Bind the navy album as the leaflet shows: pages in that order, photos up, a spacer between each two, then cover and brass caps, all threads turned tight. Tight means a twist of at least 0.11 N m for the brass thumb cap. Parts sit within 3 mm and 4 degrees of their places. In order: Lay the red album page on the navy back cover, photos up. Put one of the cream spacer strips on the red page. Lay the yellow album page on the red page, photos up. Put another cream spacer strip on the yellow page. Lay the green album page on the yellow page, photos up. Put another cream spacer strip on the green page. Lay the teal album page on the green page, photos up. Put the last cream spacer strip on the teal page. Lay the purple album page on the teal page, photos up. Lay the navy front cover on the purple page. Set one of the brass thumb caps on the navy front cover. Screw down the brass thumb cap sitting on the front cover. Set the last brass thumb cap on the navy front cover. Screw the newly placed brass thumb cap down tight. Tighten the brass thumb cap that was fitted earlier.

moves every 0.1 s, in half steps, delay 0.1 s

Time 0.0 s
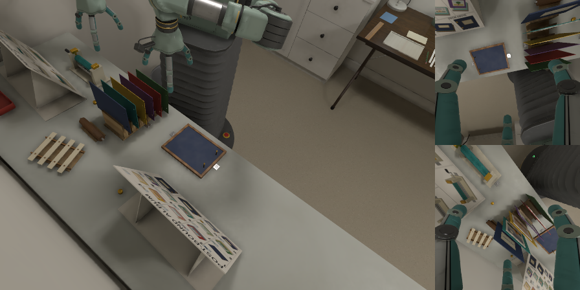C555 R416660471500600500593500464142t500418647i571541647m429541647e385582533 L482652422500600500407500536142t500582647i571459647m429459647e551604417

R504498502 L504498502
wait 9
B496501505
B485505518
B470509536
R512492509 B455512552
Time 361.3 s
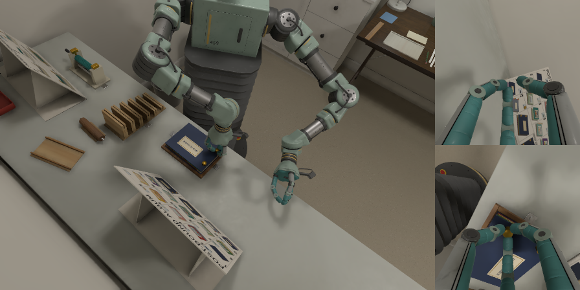C555 R531732402500600500433500426013t500487646i513506646m488508646e469642419 L587723347472508404515402487012t500527647i508496647m495497645e651683443

R498496502500658500500i485495493e488536499
R498496502500658500500
R498496502500658500500
R498496504500658500500
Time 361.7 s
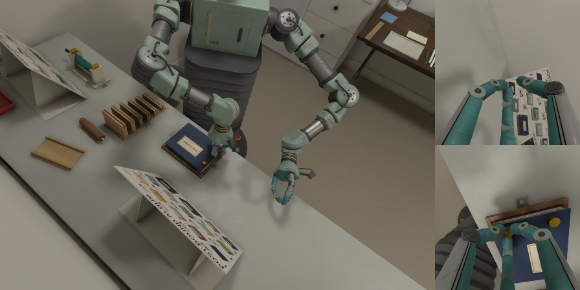C555 R531732402500600500401500489012t500486646i513506646m487508646e467647419 L587723347472508404515402487012t500527647i508496647m495497645e651683443

R498496504500658500500
R500496504500658500500
R500498504500658500500
R500496502500658500500
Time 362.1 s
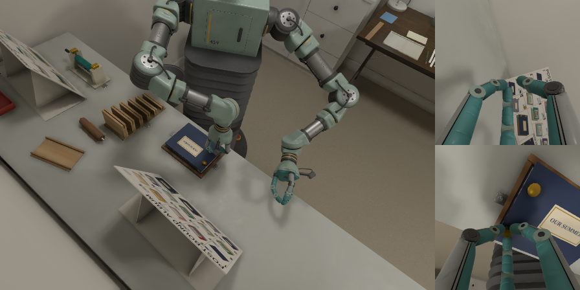C555 R531732402501600500432500574012t500486646i512506646m487508646e465652419 L587723347472508404515402487012t500527647i508496647m495497645e651683443

R500496502500658500500
R500496502500658500500i486496493m511492493
R500496504502658500500
R498496504500658500500
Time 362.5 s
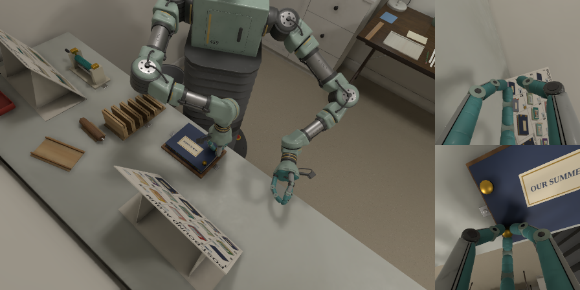C555 R531732402500600500509500600012t500486646i512506646m487508646e464658420 L587723347472508404515402487012t500527647i508496647m495497645e651683443

R498496504500658500500
R498496502500658500500
R500496502500658500500
R500496502500658500500
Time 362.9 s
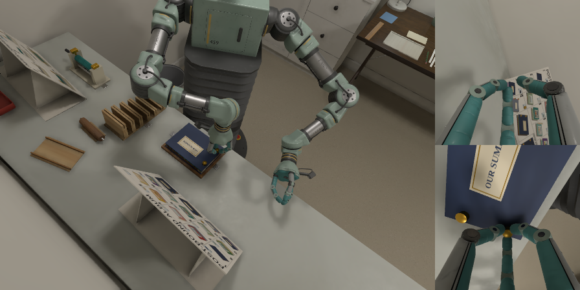C555 R531732402500600500580500560012t500486646i512507646m487507646e463664421 L587723347472508404515402487012t500527647i508496647m495497645e651683443

R500496502500654500500
R498496502500636500500
R498496502500612500500
R498496502500574500500t500508496i488497494m510493494
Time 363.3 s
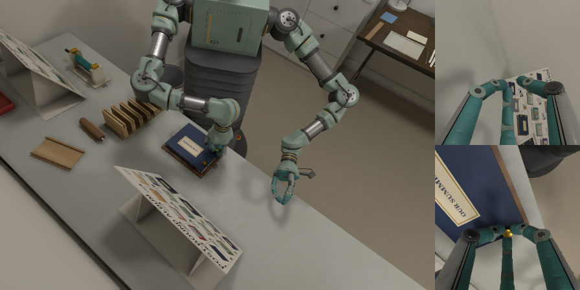C555 R531732402500600500599500483012t500486646i512507646m487507646e463671423 L587723347472508404515402487012t500527647i508496647m495497645e651683443

R498496502500542500500t500506498i490498496m508495496
Rt500506497
hold
Ri490497495
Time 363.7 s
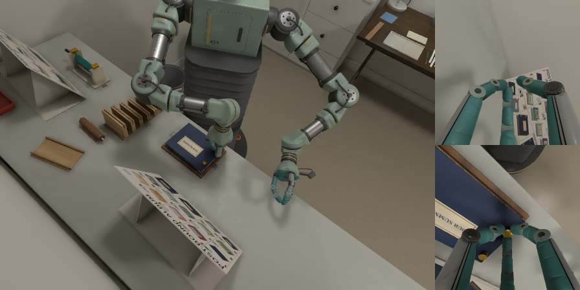C555 R531732402500600500588500453013t500486646i512507646m486507646e463674423 L587723347472508404515402487012t500527647i508496647m495497645e651683443

hold
R498496502500498500500t500504498i492498496m506496496
R498496502500492500500t500502499i497499499m502498499
R498496502500482500500t500499500i501500500m499500500
R498498502500470500500t500498500i502501500m498501500
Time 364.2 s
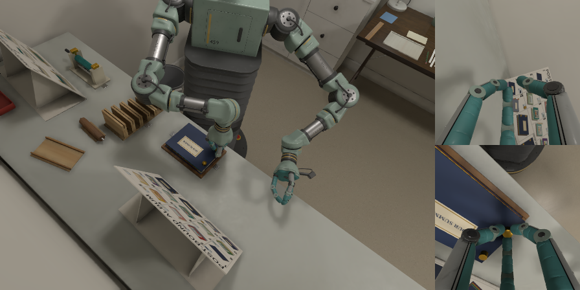C555 R531732402500600500588500453014t500486646i512507646m486508646e463674423 L587723347472508404515402487012t500527647i508496647m495497645e651683443

R498498502500454500500t500497500i503502500m497502500
R498498502500422500500t500497500i503502500m497502500
R500498502500388500500t500497500m498501500
R498498502498362498500t500497500i502501500
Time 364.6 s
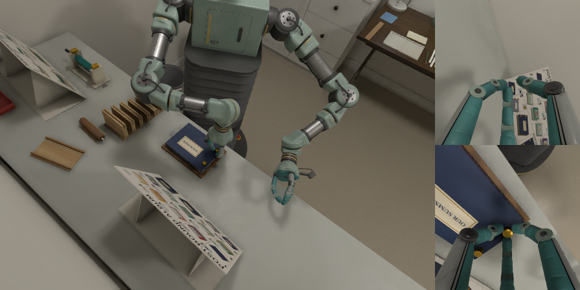C555 R531732402500600501596500473020t500483646i515509647m483509646e463672423 L587723347472508404515402487012t500527647i508496647m495497645e651683443

R500498502498350498500i502501500m500501500
R498496504500346498500
R498496504500344500500
R498496504500344500500
